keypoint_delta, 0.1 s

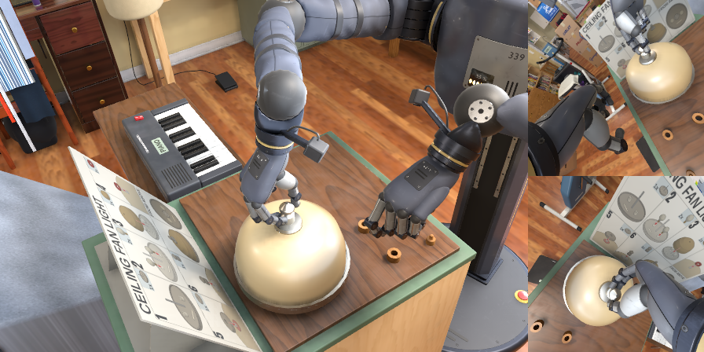R -18 600 563, 35 92 19, -80 40 -44, 21, tips 12 27 124, 24 61 125, 7 65 125, -10 41 58, -21 40 52. L 162 593 503, 0 100 0, 89 0 46, 32, tips 16 -14 108, 16 -79 109, 6 -44 74, -10 -40 66, -21 -39 60. Camera 778, -6 67 74, 100 9 0

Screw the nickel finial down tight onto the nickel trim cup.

R494501512501504463522492489t506529490i498489496m499486494r500501498l500501499 L500500500504501502496501498t500500500i500500500m500500500r500500500l501500499
